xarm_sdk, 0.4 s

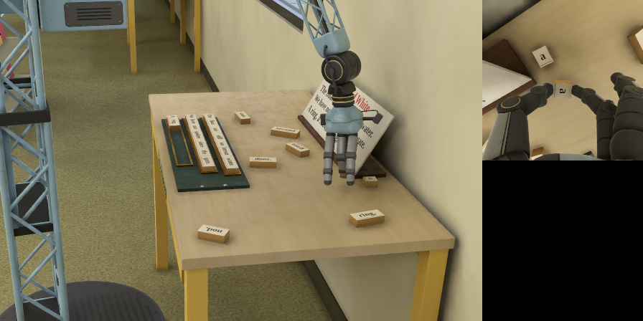R 734 -284 63, 8 -13 -99, -67 -74 4, 31, tips 0 -29 175, 30 96 175, 0 26 178, -30 97 176. Base. Camera -131 -1735 754, 33 87 -38, 94 -35 2
arm.set_servo_cartesian([734.1, -283.6, 63.2, 177.6, -8.6, -41.5])
arm.set_gripper_position(172)
arm.move_thumb(0.0, -28.5, 175.3)
arm.move_index(30.3, 95.8, 175.5)
arm.move_middle(0.0, 25.6, 177.5)
arm.move_ring(-30.3, 97.1, 175.8)
base.move(0.0, 0.0, 0.0)

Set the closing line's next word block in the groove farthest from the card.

arm.set_servo_cartesian([656.3, -177.2, 65.8, 177.2, -8.0, -16.7])
arm.set_gripper_position(89)
arm.move_thumb(0.0, -20.1, 172.7)
arm.move_index(30.3, 94.6, 176.0)
arm.move_middle(0.0, 12.8, 173.6)
arm.move_ring(-30.3, 96.5, 176.1)
